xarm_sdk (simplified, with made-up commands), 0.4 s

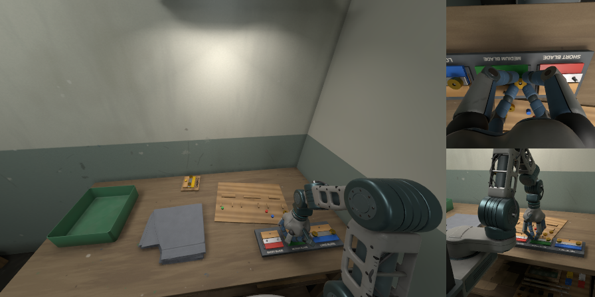R 370 -205 57, 1 0 -100, 73 69 1, 17, tips 0 -18 156, 17 0 156, 0 18 157, -19 0 156. Base. Camera 29 152 772, 85 -10 -52, -12 -99 0
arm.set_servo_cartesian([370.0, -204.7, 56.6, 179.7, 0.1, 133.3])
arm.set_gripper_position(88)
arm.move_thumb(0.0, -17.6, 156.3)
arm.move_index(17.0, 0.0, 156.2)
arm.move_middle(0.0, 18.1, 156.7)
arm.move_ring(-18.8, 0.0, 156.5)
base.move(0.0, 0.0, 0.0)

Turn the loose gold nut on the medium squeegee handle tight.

arm.set_servo_cartesian([369.7, -205.9, 56.7, 179.9, -0.2, 80.9])
arm.set_gripper_position(10)
arm.move_thumb(0.0, 1.2, 145.4)
arm.move_index(-10.0, 0.0, 139.0)
arm.move_middle(0.0, -10.2, 138.3)
arm.move_ring(10.2, 0.0, 138.0)
